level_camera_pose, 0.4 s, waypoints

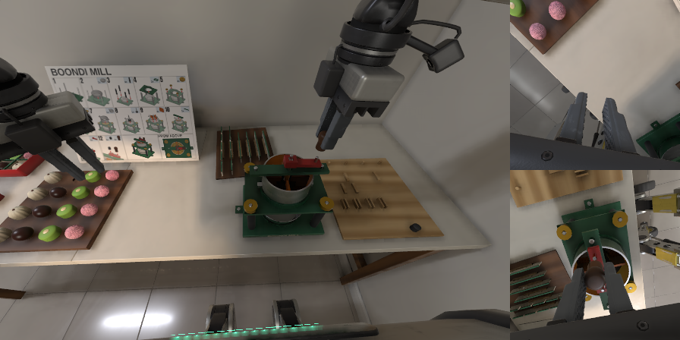R 126 188 242, -5 100 0, 4 0 -100, 22. L -307 234 206, 0 100 1, 79 0 62, 20. Base. Camera 1294, 0 75 66, 100 0 0
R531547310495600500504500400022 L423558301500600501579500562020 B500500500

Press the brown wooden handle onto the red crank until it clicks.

R531550310494600500504500400000 L423558302500600501578500562020
